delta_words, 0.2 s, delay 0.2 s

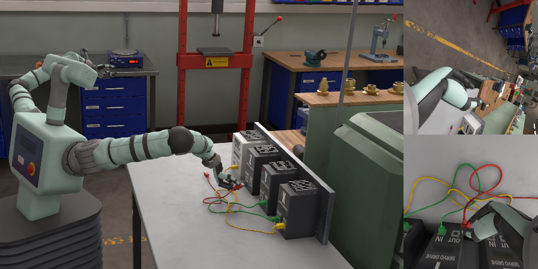R 167 830 1632, 90 23 -36, -13 95 28, 2, tips 14 30 104, 13 50 105, 6 38 53. L -407 572 2316, 99 -17 0, -16 -90 -41, 13, tips 13 -21 104, 13 -58 105, 5 -36 62. Base. Camera 914, 1 36 93, 100 -4 0

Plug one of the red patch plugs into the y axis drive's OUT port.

R right 19 down 18 near 20 tipnear 13 cw 16 tipright 5 close 2t503522491i504478490m500500500 L right 0 tipaway 0 close 1t500500500i500500500m500500500
